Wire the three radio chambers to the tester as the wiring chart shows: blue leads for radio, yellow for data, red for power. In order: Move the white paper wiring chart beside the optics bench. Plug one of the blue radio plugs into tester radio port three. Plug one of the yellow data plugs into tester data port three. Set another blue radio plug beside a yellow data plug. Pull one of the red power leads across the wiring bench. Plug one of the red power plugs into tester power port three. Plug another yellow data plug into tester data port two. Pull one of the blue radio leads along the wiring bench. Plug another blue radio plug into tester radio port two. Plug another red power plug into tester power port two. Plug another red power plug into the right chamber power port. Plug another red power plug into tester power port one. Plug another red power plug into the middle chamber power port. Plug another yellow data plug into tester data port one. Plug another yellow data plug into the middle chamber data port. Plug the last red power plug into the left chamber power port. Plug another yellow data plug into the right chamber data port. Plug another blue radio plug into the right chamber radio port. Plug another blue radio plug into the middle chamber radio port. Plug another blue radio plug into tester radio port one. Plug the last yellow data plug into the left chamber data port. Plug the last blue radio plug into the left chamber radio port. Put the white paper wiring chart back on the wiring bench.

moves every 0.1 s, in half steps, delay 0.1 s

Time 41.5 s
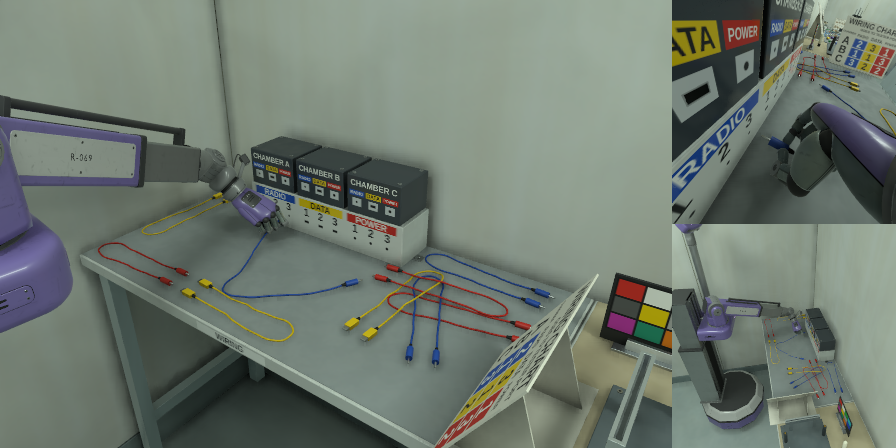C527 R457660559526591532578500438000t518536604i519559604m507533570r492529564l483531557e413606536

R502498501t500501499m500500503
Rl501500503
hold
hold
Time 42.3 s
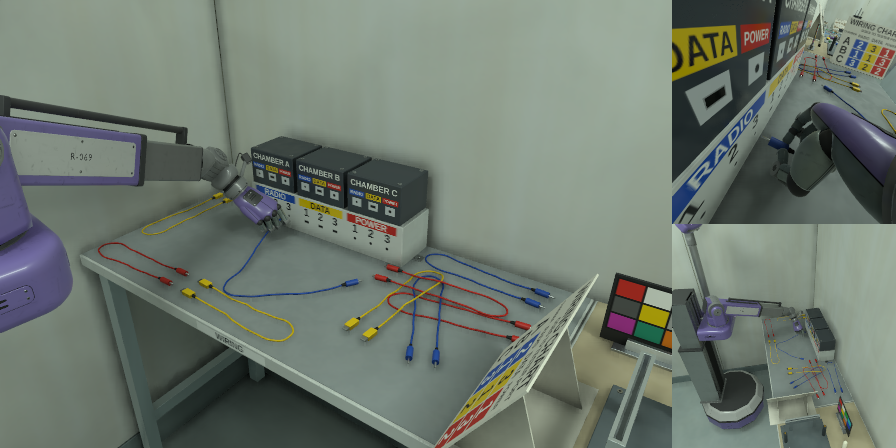C527 R458660562526591532578500438000t518536604i519559604m507532573r492529566l483531559e414606539

R506498506
R505500503
hold
R504502498t500502499i500496498
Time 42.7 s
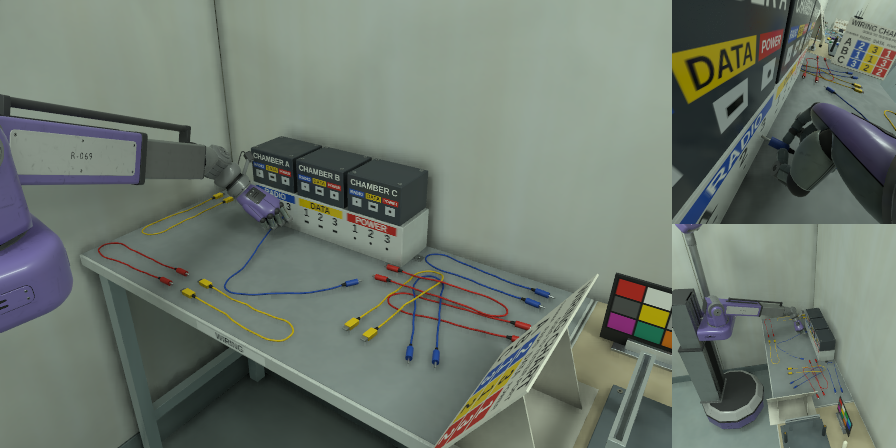C527 R459660563526591532578500438000t518536604i519559604m507532574r492529566l483531559e415606540

R504502498t500503498i500495497m500500499l500500501
R506504499t501504498i501494497m500500498r499500497l501500500
Rt501503498i501495498m500500497l500500499
R502498501t501504497i501494497
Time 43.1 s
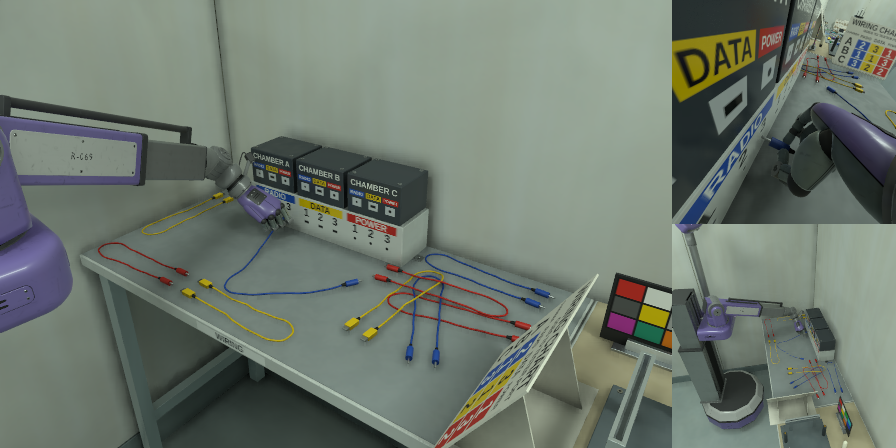C527 R460661563526591532578500438000t517536604i519559604m507532572r492529565l483531558e416607539

R501496503t501505497r500500498
R502494504i501493496m500500499l501500500
R502496504502500501500t502506496i502492495
hold
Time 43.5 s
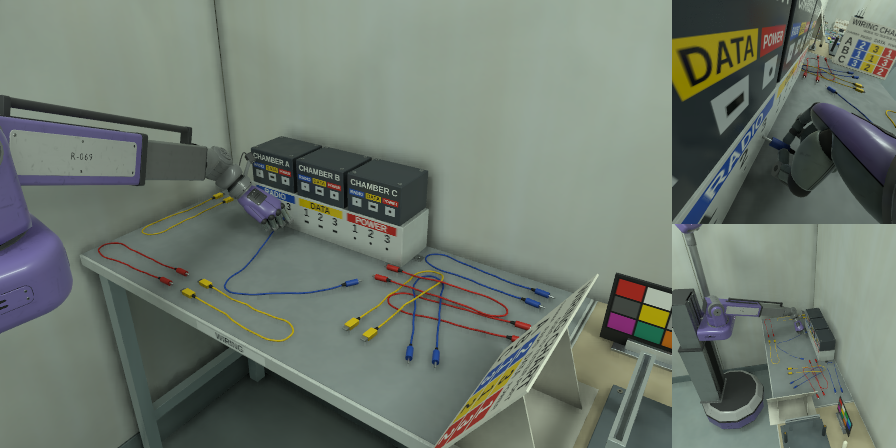C527 R460660563526591532578500438000t517537604i519558604m507532570r492529564l482531557e416607540

hold
Ri501493496
hold
hold
